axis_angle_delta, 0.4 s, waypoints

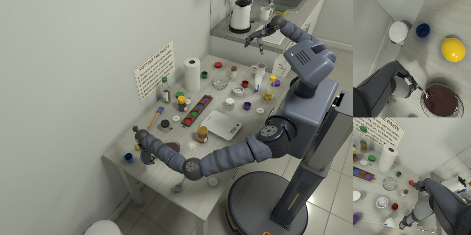R 440 -440 1108, 0 0 -100, 98 -21 0, 96, tips 15 -12 123, 21 106 124, 4 106 125, -13 107 122, -28 104 102. L 592 380 825, -26 -57 -78, -26 -74 63, 0, tips 16 -40 123, 17 -51 125, 7 -45 63, -10 -43 56, -22 -42 51. Base. Camera -18 872 1957, 45 -51 -73, -80 -59 -7

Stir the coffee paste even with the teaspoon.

right position: 0.0 0.0 0.0; thumb: 0.0 0.0 0.0; index: 0.0 0.0 0.0; ring: 0.0 0.0 0.0; little: 0.0 0.0 0.0
left position: 0.0 0.1 -0.1; rotation: 0.65 0.69 -0.31 0.3; thumb: 0.0 0.4 0.0; index: 0.0 -0.4 0.0; middle: 0.0 0.0 0.0; ring: 0.0 0.0 0.0; little: 0.0 0.0 0.0
base: 0.0 0.0 0.0
